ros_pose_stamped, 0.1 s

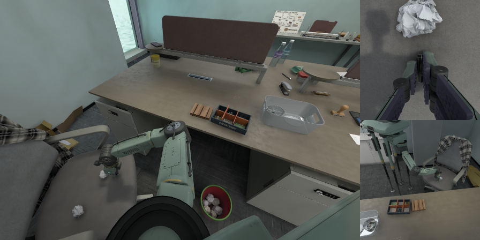R 673 235 538, 9 23 -97, 94 -35 0, 8. Base. Camera 231 -29 1335, 65 -25 -72, -36 -93 0
pose: {position: {x: 0.6732, y: 0.2354, z: 0.5380}, orientation: {x: -0.815, y: -0.566, z: -0.101, w: 0.068}}
gripper: {position: 0.0077}
base: {forward: 0.0000, left: 0.0000, turn_left: 0.000}

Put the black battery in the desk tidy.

pose: {position: {x: 0.6732, y: 0.2355, z: 0.5480}, orientation: {x: -0.816, y: -0.565, z: -0.102, w: 0.068}}
gripper: {position: 0.0002}
base: {forward: 0.0001, left: 0.0000, turn_left: 0.000}
